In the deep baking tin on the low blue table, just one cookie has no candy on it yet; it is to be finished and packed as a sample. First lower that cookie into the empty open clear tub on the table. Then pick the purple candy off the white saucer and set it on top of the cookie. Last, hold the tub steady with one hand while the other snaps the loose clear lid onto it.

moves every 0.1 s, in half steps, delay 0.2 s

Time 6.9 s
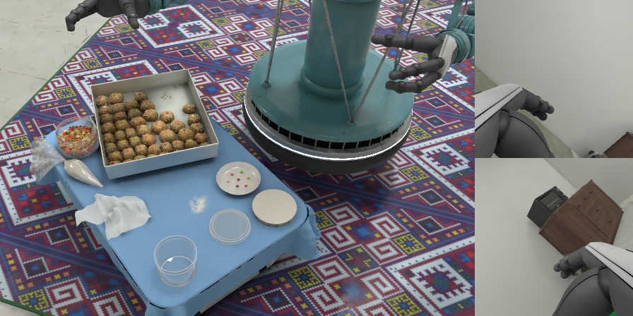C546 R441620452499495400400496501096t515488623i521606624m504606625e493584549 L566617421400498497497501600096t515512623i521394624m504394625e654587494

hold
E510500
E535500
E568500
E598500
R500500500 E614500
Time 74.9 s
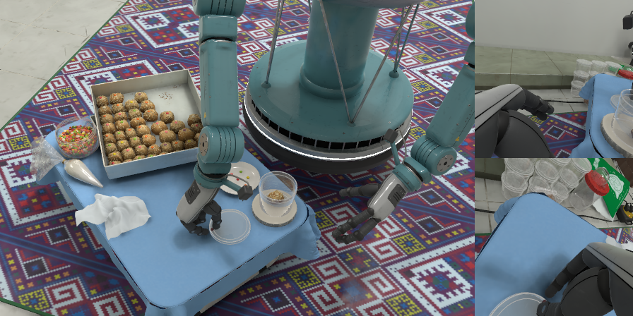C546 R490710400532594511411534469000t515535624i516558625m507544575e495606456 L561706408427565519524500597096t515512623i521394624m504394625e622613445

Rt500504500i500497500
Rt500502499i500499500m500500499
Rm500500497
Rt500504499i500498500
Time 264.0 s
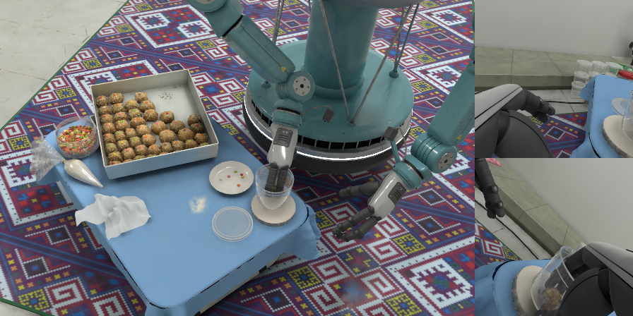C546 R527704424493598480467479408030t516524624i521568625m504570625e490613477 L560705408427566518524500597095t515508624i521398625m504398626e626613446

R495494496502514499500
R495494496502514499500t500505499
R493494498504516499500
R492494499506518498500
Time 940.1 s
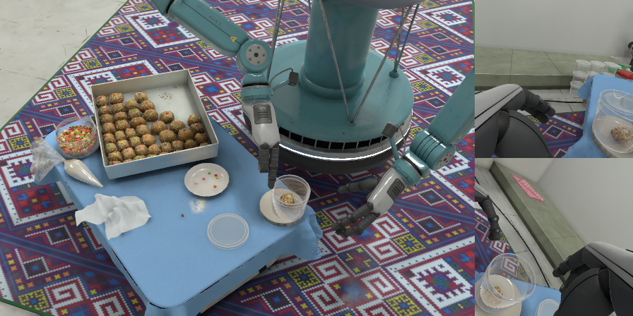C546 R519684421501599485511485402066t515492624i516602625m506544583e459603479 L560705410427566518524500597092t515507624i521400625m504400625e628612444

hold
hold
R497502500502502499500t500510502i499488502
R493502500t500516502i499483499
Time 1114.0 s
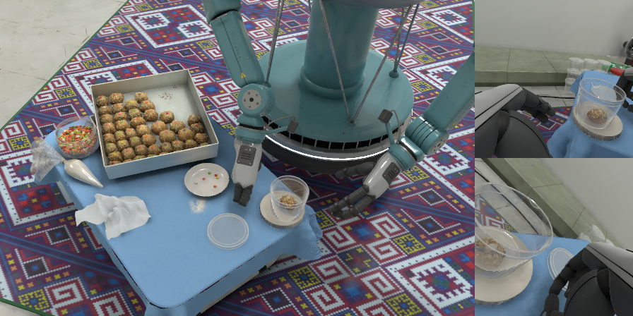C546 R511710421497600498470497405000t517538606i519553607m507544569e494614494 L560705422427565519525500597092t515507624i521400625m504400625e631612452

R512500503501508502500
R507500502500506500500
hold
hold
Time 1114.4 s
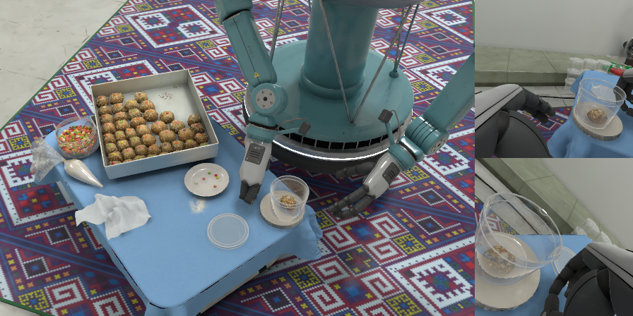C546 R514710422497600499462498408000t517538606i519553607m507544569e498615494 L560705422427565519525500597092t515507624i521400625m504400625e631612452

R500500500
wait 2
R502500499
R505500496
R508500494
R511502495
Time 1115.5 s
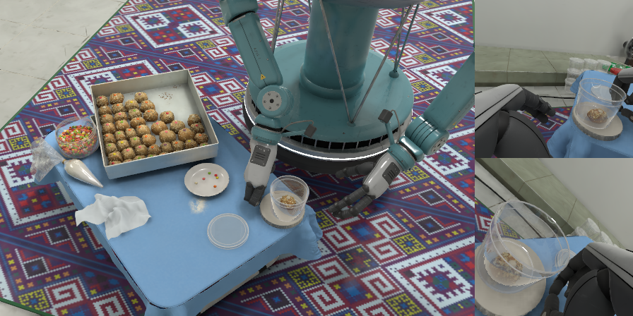C546 R517710420497600499461498408000t517538606i519553607m507544569e500615491 L560705422427565519525500597092t515507624i521400625m504400625e631612452

R508500494
R506502495
R503504498
R502504499
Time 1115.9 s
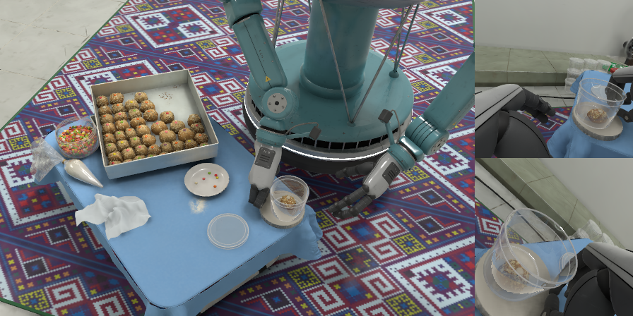C546 R519711419497600499461498408000t517538606i519553607m507544569e502614490 L560705422427565519525500597092t515507624i521400625m504400625e631612452

R498504501
hold
R500500500
hold
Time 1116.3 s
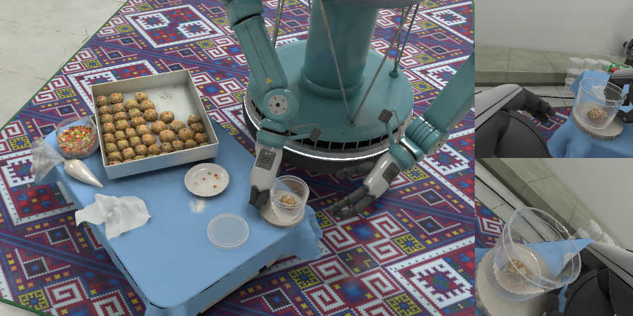C546 R519711419497600499461498408000t517538606i519553607m507544569e502614489 L560705422427565519525500597092t515507624i521400625m504400625e631612452

hold
R500504500
R500506500
hold
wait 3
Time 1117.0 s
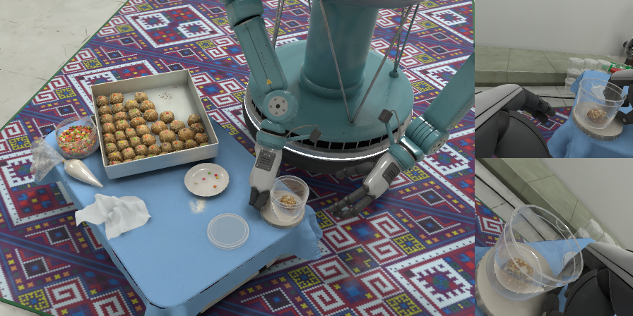C546 R519712419497600499461498408000t517538606i519553607m507544569e503614488 L560705422427565519525500597092t515507624i521400625m504400625e631612452

R500502500
hold
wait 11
R500502500
hold
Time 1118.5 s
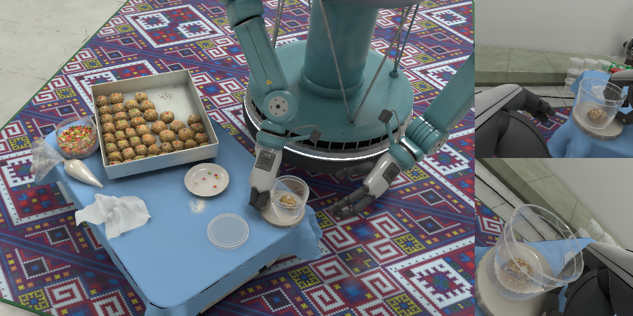C546 R519712419497600499461498408000t517538606i519553607m507544569e503614488 L560705422427565519525500597092t515507624i521400625m504400625e631612452

hold
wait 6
Rt501500500
Rt500501500i500499500
Rt500499500i500501500
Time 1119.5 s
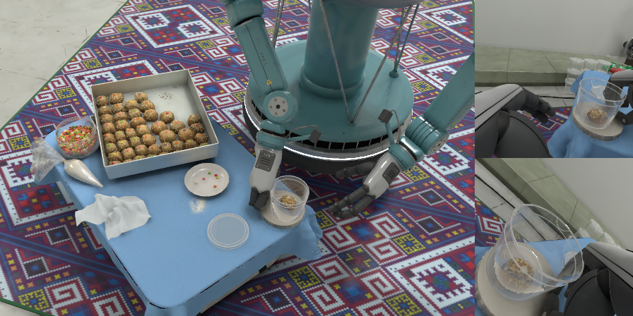C546 R519712419497600499461498408000t517538606i519553607m507544569e503614488 L560705422427565519525500597092t515507624i521400625m504400625e631612452

Rt500498500i500502500
Rt500497500i500503500
Rt500497500i500503500
Ri499503500
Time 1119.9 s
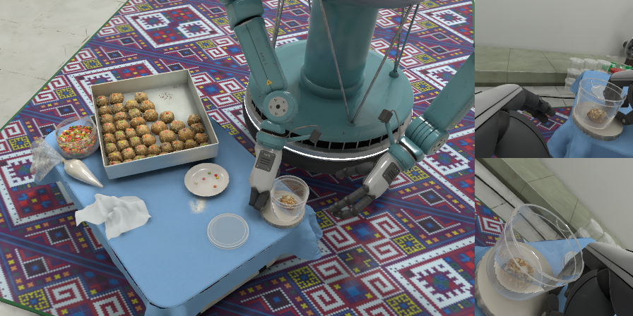C546 R519713419497600499461498408000t518537606i519554607m507544569e503614488 L560705422427565519525500597092t515507624i521400625m504400625e631612452

Rt500497501i499503501
hold
hold
hold
hold
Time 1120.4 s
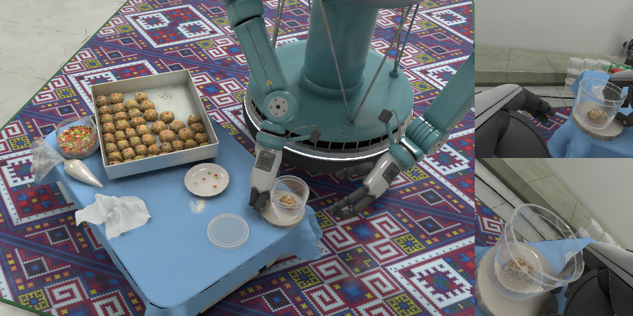C546 R519712419497600499461498408002t518534606i519557607m507544569e503614488 L560705422427565519525500597092t515507624i521400625m504400625e631612452

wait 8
R500500500t499499500i499500500
R500498500500500503500
R500496500t499500500
R502494499t500501500i500501500m500500501
R500492500t501502500m500500502
R500492500i500502500m500499503
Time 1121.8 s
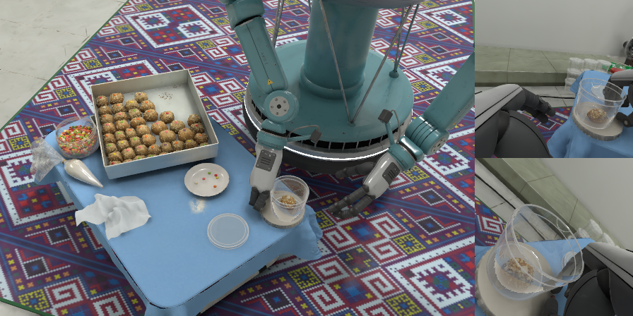C546 R519712419496600499461497408002t517533606i519557607m507544569e503614488 L560705422427565519525500597092t515507624i521400625m504400625e631612452

R498490501i500501501m500499503
R496488501m500500502
R494490502m500500502
R492494503
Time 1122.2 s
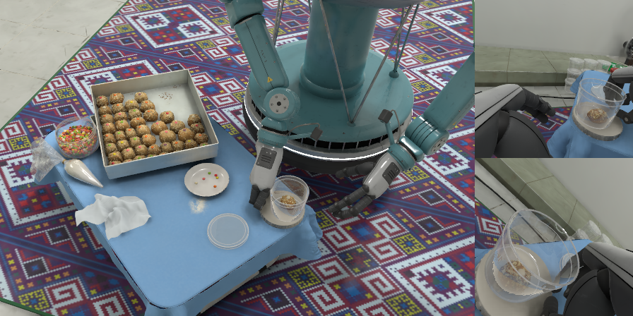C546 R519710419496600499461497408001t518535606i519559608m507543573e502614491 L560705422427565519525500597092t515507624i521400625m504400625e631612452

hold
R498498501
hold
hold
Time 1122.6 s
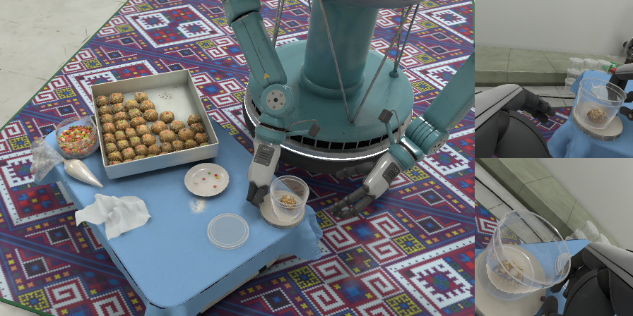C546 R517709420496600499461497408001t518535606i518559608m507543574e501615492 L560705422427565519525500597092t515507624i521400625m504400625e631612452

hold
R494496502500502497500
R488492507500504497500
R478488511502506496500
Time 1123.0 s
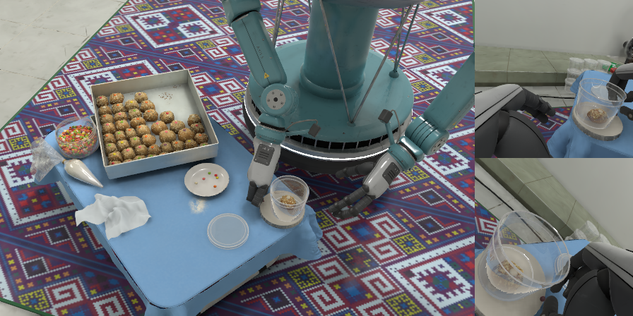C546 R517708420496600499460497408001t518535606i518559608m507543574e501615493 L560705422427565519525500597092t515507624i521400625m504400625e631612452

R471484514501508494500
R466480515501516494500
R468480514500524497500
R471484511502530499500
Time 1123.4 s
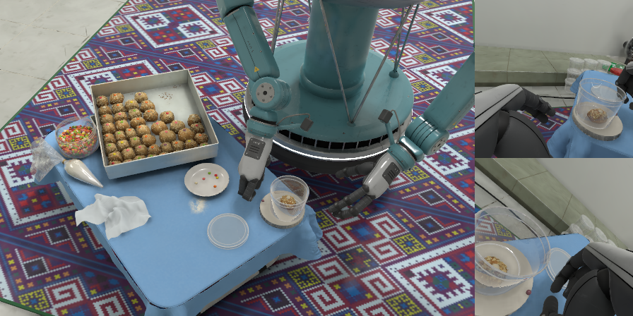C546 R512705422500600499454500411001t518535606i518559608m507543574e497614498 L560705422427565519525500597092t515507624i521400625m504400625e631612452

R474488509500532500500
R482490506500530500500e511500502
R485492503501526502500
R488494501501520502500
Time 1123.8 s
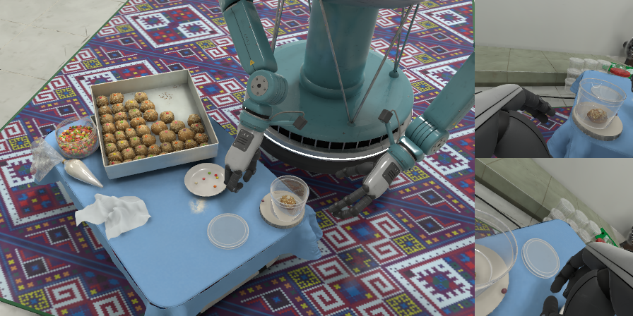C546 R506702425501600500436500423001t518535606i518559608m507543574e499614501 L560705422427565519525500597092t515507624i521400625m504400625e631612452

R494496502500514500500
hold
R500500500500502500500
hold
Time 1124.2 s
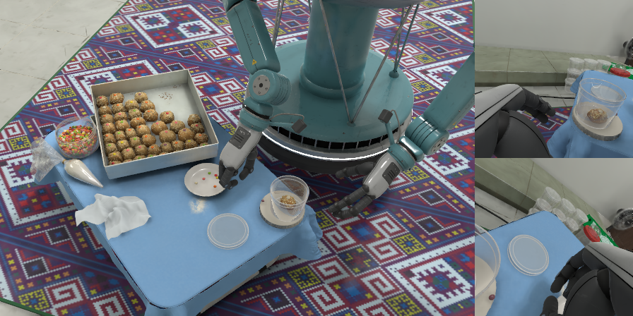C546 R505701425501600500428500431001t518535606i518559608m507543574e500614500 L560705422427565519525500597092t515507624i521400625m504400625e631612452

hold
Rt500500501
Rt500496505i498505506
Rt500485514i497519515
Rt500468518i496536517
Rt499460513i497537510
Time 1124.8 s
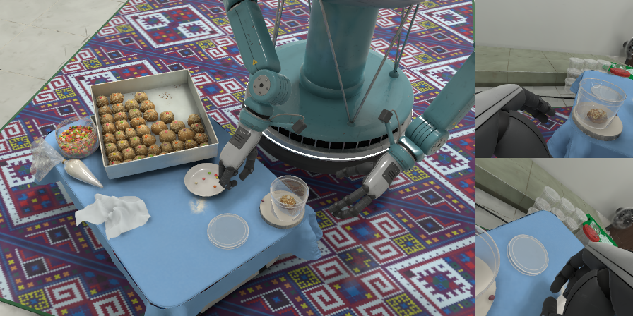C546 R505701425500600500428500431008t518531611i517565615m507543574e500614500 L560705422427565519525500597092t515507624i521400625m504400625e631612452

Ri500528500
Rt498482499
Rt498492498
hold
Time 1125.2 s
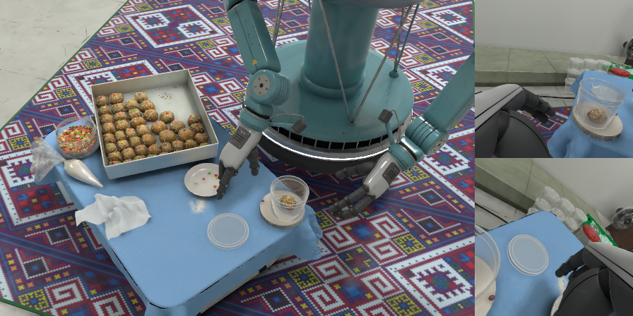C546 R505701425500600500428500431067t517492624i515604624m507543574e500614500 L560705422427565519525500597092t515507624i521400625m504400625e631612452

hold
R500500500500502500500t500501501i500492502 L498500501
R500500500502504499500t500507501i500486502 L498500504
R497500500502508496500t500511501i500483501 L496500508
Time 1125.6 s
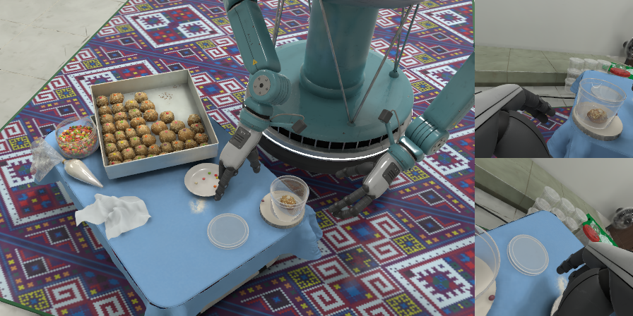C546 R505701425500600500427500431071t515488623i515604624m507543574e501614500 L560705422427565519525500597092t515507624i521400625m504400625e631612452

R497500500501512494500t500513501i500487500e494502492 L495500511
R496500501502516493500t500511501i500489500e487502489 L492500513
R494500502504520492500i500487500 L492500516
R496500501505524489500t500503498i500488500e493502488 L490498517
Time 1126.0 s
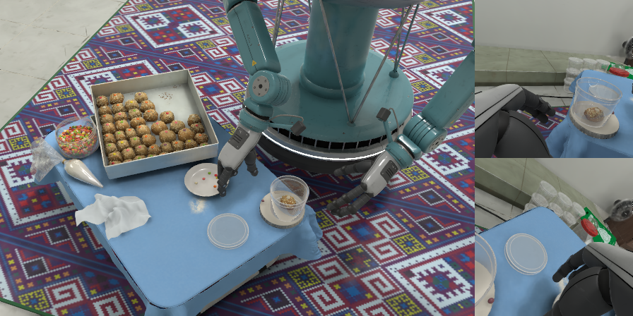C546 R504701425504600501422504438047t515502626i515586625m507543574e500614499 L559705424427565519525500597092t515507624i521400625m504400625e631613453

R496500501505526486500t500507499i500488500e489502485 L490498520
R494500502507528485500t500510500i500488500 L488500521
R496500501507530485500t499511500i500488500e494500485 L487500522
R496502501507532485500t500511500i501488500e489500481 L484500522500498500500
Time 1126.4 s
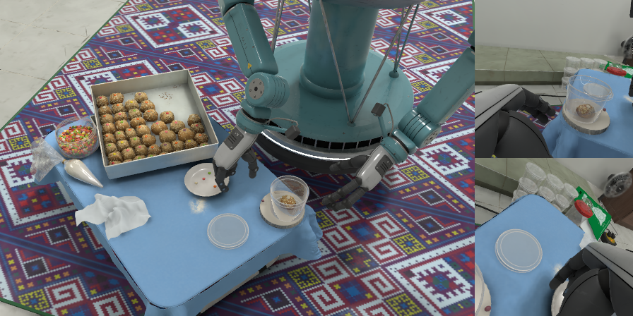C546 R504701425514599503413514454033t515509624i515571625m507543574e499614497 L557705428427565519525500597092t515507624i521400625m504400625e630613456

R496502501507534485500t500510500i501494500 L484500522
R498502501508536484500t500511500i500495500e491502481 L485500523500496500500
R500502500507536482500t500511500 L484500522501494502500
R500502497507536482500t500512500i500498500e493500480 L483500520
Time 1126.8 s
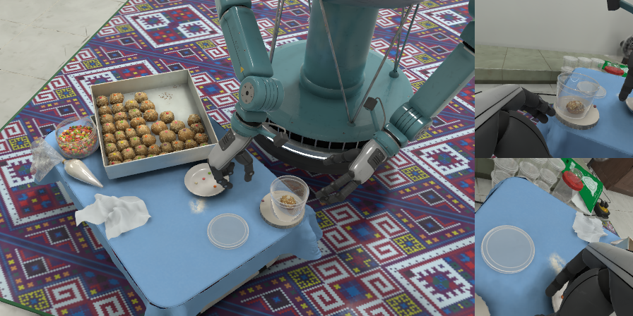C546 R504701426526597503406526477016t515521625i516561626m507543574e497615493 L554705433426565517523500597092t515507624i521400625m504400625e628613460

R506502498505534484500t500503499i501496499e492498479 L483498517500496503500
R506504498503530488500t501514496i503485495m500500498 L483500517498494501500
R508506497503528490500t500504500i500501500m500501500 L483502517500494500500
R512506496501526492500t500507499i500496499 L482500516501494502500
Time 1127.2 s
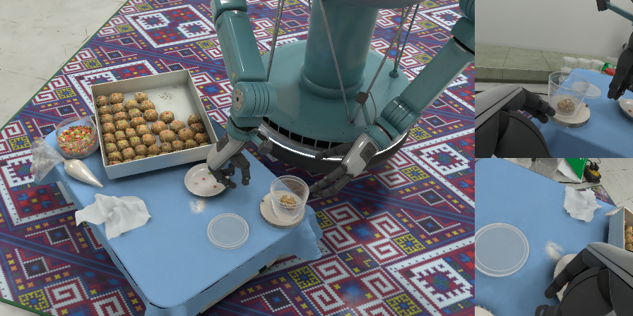C546 R505702425537593499407537502003t516531624i517555624m507543574e496615489 L550704437425564515519500598092t515507624i521400625m504400625e624614464

R514504495498522494500t501513496i501490496m500500498 L484500512
R512504496499520496500t499499501i499504501m500500501 L487500512501496502500
R514504495499520496500 L485500511500496500500
R512504493499518496500 L487500509500496500500
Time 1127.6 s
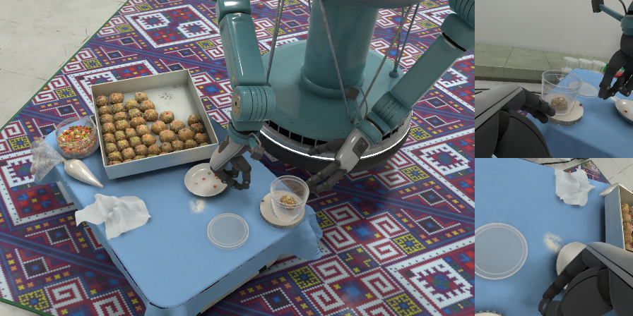C546 R507703424541591492411542518000t516539623i517550623m507544573e500614487 L547704439424564512516500599092t515507624i521400625m504400625e620614467

R511504495499516496500 L489500508
R509504496498512497500 L490500507500498503500
R508502497499510498500e499500496 L492500506
R506502498500508497500e494500495 L495502504500498500500
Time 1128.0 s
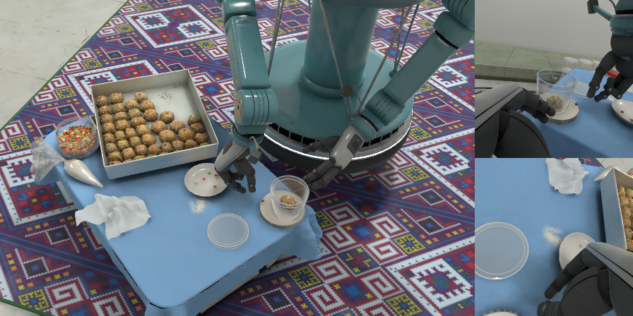C546 R510704422542590486415545528001t515535625i516558625m507544575e502614486 L544704441423563511514500599092t515507624i521400625m504400625e617614468

L497500502
hold
R501500502
hold
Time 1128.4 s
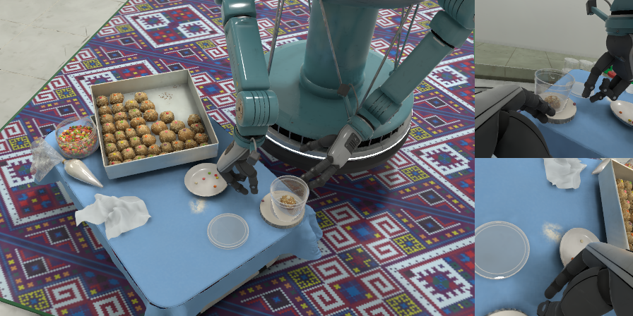C546 R511704422543589485416546531001t515535625i516558625m507544575e502614485 L543704442423563510513500599092t515507624i521400625m504400625e616614468

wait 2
R502500499
R506502498
R511504495e497500490
R515506494e495498486
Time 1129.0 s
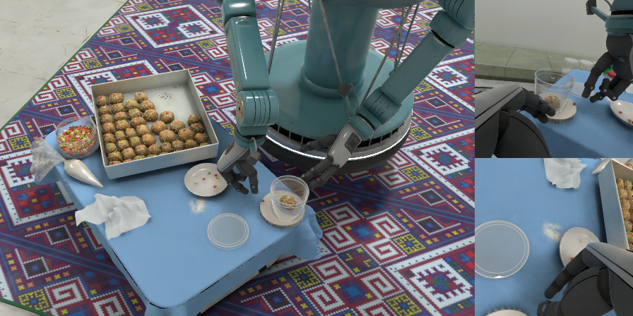C546 R511704422543589485416545531001t515535625i516558625m507544575e502614485 L543704442423563510513500599092t515507624i521400625m504400625e616614468

R515508494e498498484
R517506493e501498484
R518506494e501498484
R515506494e499498486
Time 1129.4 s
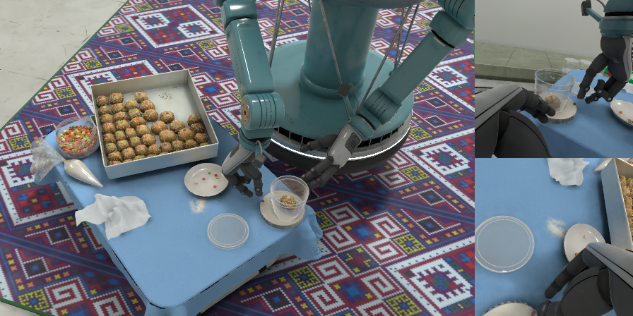C546 R514705421543589485416545531001t515535625i516558625m507544575e502614482 L543704442423563510513500599092t515507624i521400625m504400625e616614468

R512506496e498498487
R508504497e496498491
R503500498e496498495
Re499500498
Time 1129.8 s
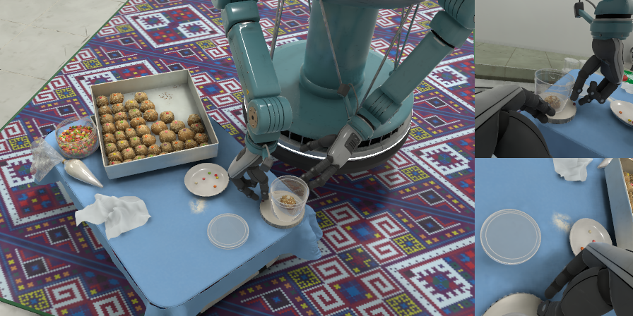C546 R517707420543589485416545531001t515535625i516558625m507544575e501614479 L543705442423563510513500599092t515507624i521400625m504400625e616614469

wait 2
Rt501499500i500502500
R498502501499500498500
R500504503496500495500t500499500
R500502503497500492500t500499500
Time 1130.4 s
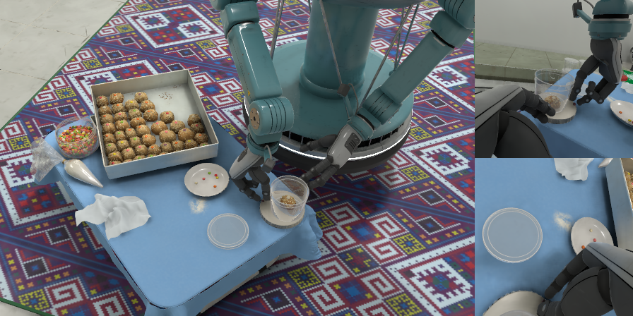C546 R517707420543589485416546531002t515535625i516558625m507544575e501614479 L543704442423563510513500599092t515507624i521400625m504400625e616614468

R498502501498500494500
R498502501498502497500
R501504502499500498500
R500506500
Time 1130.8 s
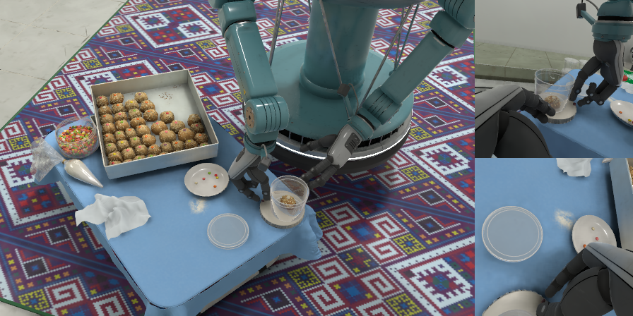C546 R517707420547587483418550530003t515534625i516559625m507544575e500614480 L543704442423563510513500599092t515507624i521400625m504400625e616614468

R502506499
R502506499
R502504499
hold
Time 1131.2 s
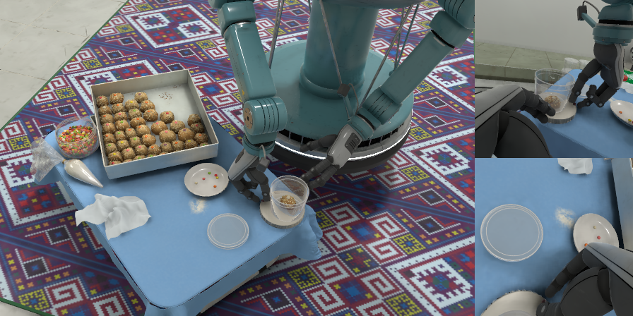C546 R518708420547586483419550530003t515534625i516559625m507544575e500614480 L543705442423563510513500599092t515507624i521400625m504400625e616614468

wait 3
R500502500
R502504499
R502504499
hold
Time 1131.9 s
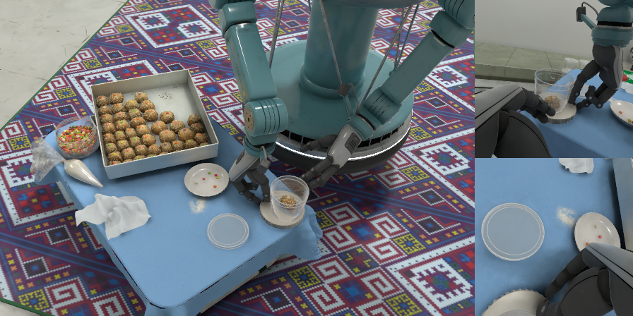C546 R518709420547587483419550530003t515534625i516559625m507544575e501614479 L543704442423563510513500599092t515507624i521400625m504400625e616614468

hold
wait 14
R497498500
hold
R500500500
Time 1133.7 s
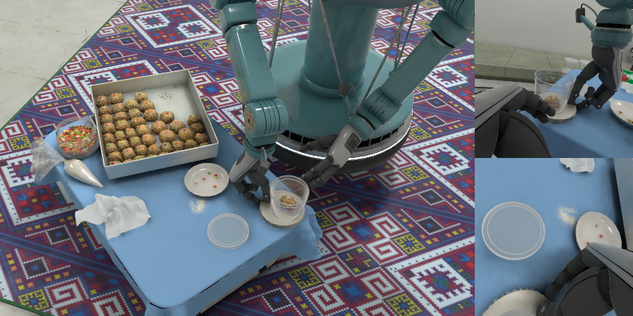C546 R518709420547587483419550529003t515534625i516559625m507544575e500614479 L543704442423563510513500599092t515507624i521400625m504400625e616614468

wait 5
Rt500502500i500498500
Rt500503500i500499500m500500499
Rm499500500
Rt500502499i500499499
Rt500502499i500498500m500500499
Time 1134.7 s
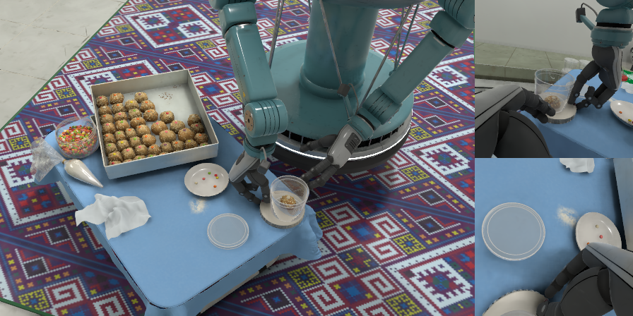C546 R518709420547587483419550530001t515535625i516558625m507544574e501614479 L543704442423563510513500599092t515507624i521400625m504400625e616614468

Rt500501500i500501500m500499500
Rt500501500i500500501m500500499
Rm500500499
Rt500501500i500499500m500500498
